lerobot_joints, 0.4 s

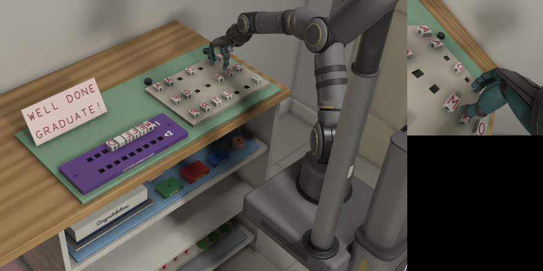R joints 38 36 29 86 -8 26 -16, 604 -118 77, 0 0 -100, 100 4 0, 42, tips 13 12 105, 18 67 105, 3 67 105. Torso joints 523. Base. Camera -519 987 1146, 55 -51 -66, -66 -75 3
{"j1.pos": 38.3, "j2.pos": 36.0, "j3.pos": 28.9, "j4.pos": 86.0, "j5.pos": -8.1, "j6.pos": 26.4, "j7.pos": -15.6, "grip.pos": 53, "thumb_x.pos": 12.6, "thumb_y.pos": 11.8, "thumb_z.pos": 104.9, "index_x.pos": 17.9, "index_y.pos": 66.9, "index_z.pos": 105.4, "middle_x.pos": 3.0, "middle_y.pos": 66.7, "middle_z.pos": 105.3, "t1.pos": 523.0, "forward.pos": 0.0, "left.pos": 0.0, "turn_left.pos": 0.0}

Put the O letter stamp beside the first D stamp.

{"j1.pos": 50.1, "j2.pos": 41.8, "j3.pos": 34.1, "j4.pos": 82.3, "j5.pos": -7.6, "j6.pos": 28.2, "j7.pos": -25.9, "grip.pos": 53, "thumb_x.pos": 12.8, "thumb_y.pos": 11.5, "thumb_z.pos": 104.9, "index_x.pos": 17.9, "index_y.pos": 66.6, "index_z.pos": 105.4, "middle_x.pos": 3.0, "middle_y.pos": 66.8, "middle_z.pos": 105.3, "t1.pos": 523.1, "forward.pos": -0.1, "left.pos": -0.1, "turn_left.pos": 0.0}
